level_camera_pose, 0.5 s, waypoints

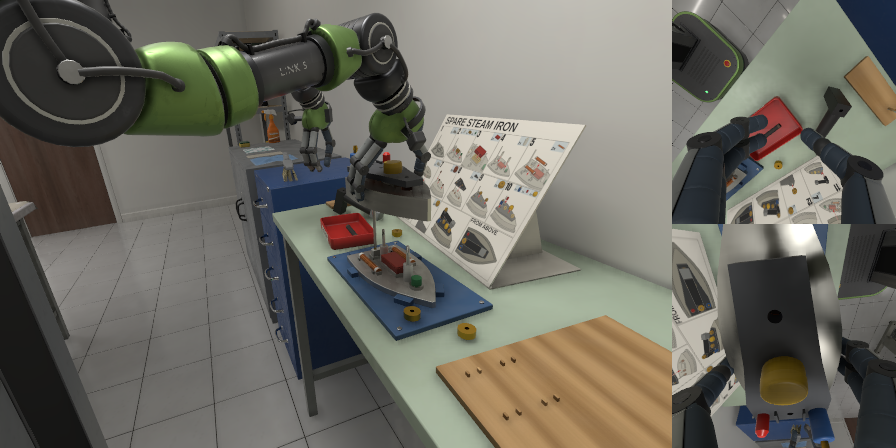R 81 162 622, -11 95 28, -94 0 -34, 100, tips 0 -58 146, 12 59 147, -12 60 147. L -51 170 917, 0 100 0, 51 0 86, 36, tips 0 27 145, 12 -26 146, -12 -26 147. Base. Camera 344, -3 35 94, 100 8 0
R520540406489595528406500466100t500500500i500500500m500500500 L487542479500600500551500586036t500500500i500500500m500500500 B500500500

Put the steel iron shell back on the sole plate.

R520544405489595528406500466086t500529499i500476501m500474501 Li500501500m500500501
